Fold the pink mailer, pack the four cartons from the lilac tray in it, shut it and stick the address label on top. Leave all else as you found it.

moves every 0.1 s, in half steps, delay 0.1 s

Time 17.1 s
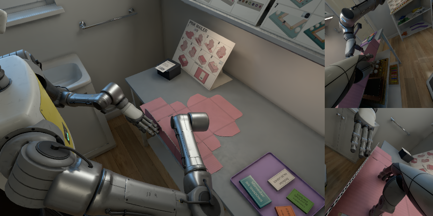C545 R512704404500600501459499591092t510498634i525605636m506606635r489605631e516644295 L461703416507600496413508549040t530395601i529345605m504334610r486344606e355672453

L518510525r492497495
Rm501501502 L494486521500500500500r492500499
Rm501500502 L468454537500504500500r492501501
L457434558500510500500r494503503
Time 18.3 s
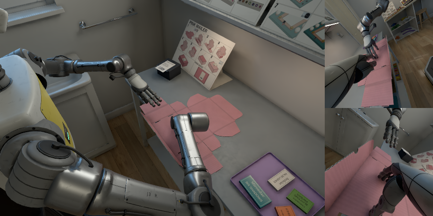C545 R511704403502600501458499591092t510497634i525605636m507606636r489605631e516644293 L466691458507600493425510565040t530395601i529345605m505334610r481343605e360645480

R446474468506482474500m499499499 L556516585501506498500
R452488470506484479500 L554518584503506499500
R474496483503492488500 L556518585503504499500
L560518587501504498500
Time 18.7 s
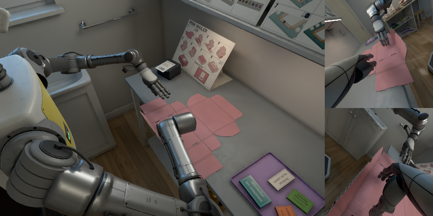C545 R502699398516598506449503586091t510498634i525605636m507605636r489605631e515645288 L478696476507599492428510569040t530395601i529345605m505334610r481343605e375643482

L560520587501506498500
L545514565
L520504530
L502498505504500501500
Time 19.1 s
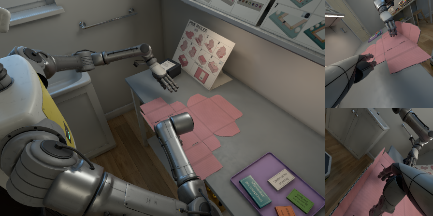C545 R503700398517598506449504586091t510498634i525605636m507605636r489605631e515645288 L489700492508599491431512571040t530395601i529345605m504334610r481343605e391641482

hold
hold
R501500498
R501500498
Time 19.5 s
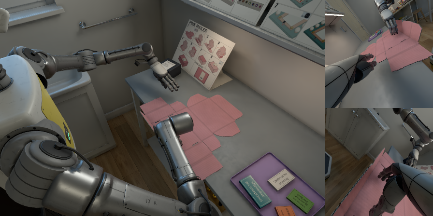C545 R502699398517598506449504586091t510498634i525605636m507605636r489605631e515645288 L489699492507599492431511571040t530395601i529345605m504334610r481343605e391641482

R503502499 L501498498
L501498498
hold
hold
